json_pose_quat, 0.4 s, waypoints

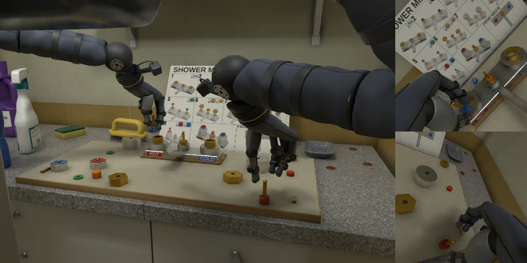R 358 -242 87, 0 0 -100, 77 -64 0, 43, tips 15 18 125, 24 76 126, 6 76 125, -10 40 66, -21 40 59. L 576 80 115, 0 0 -100, -95 31 0, 13, tips 15 -31 124, 24 -59 126, 6 -60 125, -9 -40 58, -21 -40 52. Camera -262 -254 335, 94 23 -26, 23 -97 -1
{"right": {"position": [0.358, -0.242, 0.087], "rotation": [0.001, 0.905, 0.425, -0.001], "gripper": 0.043, "thumb": [0.015, 0.018, 0.125], "index": [0.024, 0.076, 0.126], "middle": [0.006, 0.076, 0.125], "ring": [-0.010, 0.040, 0.066], "little": [-0.021, 0.040, 0.059]}, "left": {"position": [0.576, 0.080, 0.115], "rotation": [0.002, -0.589, 0.808, -0.001], "gripper": 0.013, "thumb": [0.015, -0.031, 0.124], "index": [0.024, -0.059, 0.126], "middle": [0.006, -0.060, 0.125], "ring": [-0.009, -0.040, 0.058], "little": [-0.021, -0.040, 0.052]}}

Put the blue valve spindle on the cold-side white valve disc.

{"right": {"position": [0.357, -0.241, 0.087], "middle": [0.006, 0.075, 0.125]}, "left": {"position": [0.590, -0.018, 0.133], "rotation": [0.001, -0.545, 0.838, 0.001], "gripper": 0.000, "thumb": [0.016, -0.043, 0.121], "index": [0.023, -0.053, 0.124], "middle": [0.006, -0.057, 0.124], "ring": [-0.010, -0.041, 0.057], "little": [-0.021, -0.041, 0.052]}}
